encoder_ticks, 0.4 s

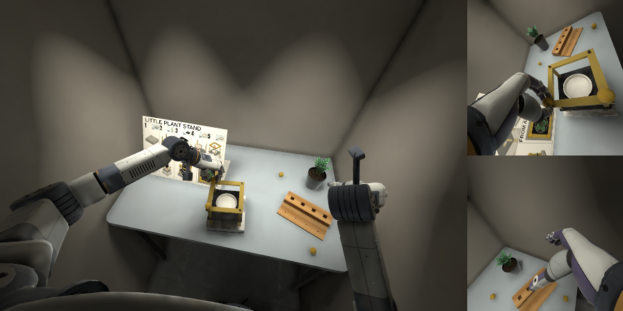R joints 6 13 -17 130 -32 -102 103, 498 -270 1161, 64 6 -76, 9 -100 0, 96, tips 15 -12 123, 21 106 124, 4 106 125, -13 107 122, -28 104 102. L joints 40 44 -56 89 75 -51 -33, 545 179 1010, 1 1 -100, -48 88 0, 16, tips 15 -29 124, 24 -60 126, 7 -61 125, -9 -40 60, -20 -37 58. Torso joints 938. Base. Camera 126 15 1648, 65 13 -75, 19 -98 0
2112,2192,1855,3522,1680,889,3216,96,15,-12,123,21,106,124,4,106,125,-13,107,122,-28,104,102,2499,2552,1406,3063,2902,1463,1673,16,15,-29,124,24,-60,126,7,-61,125,-9,-40,60,-20,-37,58,938,0,0,2048

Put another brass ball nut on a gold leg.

2114,2191,1855,3522,1681,888,3215,96,15,-12,123,21,106,124,4,106,125,-13,107,122,-28,104,102,2624,2435,1356,2808,3141,1162,1046,1,17,-44,120,22,-51,123,6,-55,122,-10,-40,59,-19,-38,58,938,0,0,2048
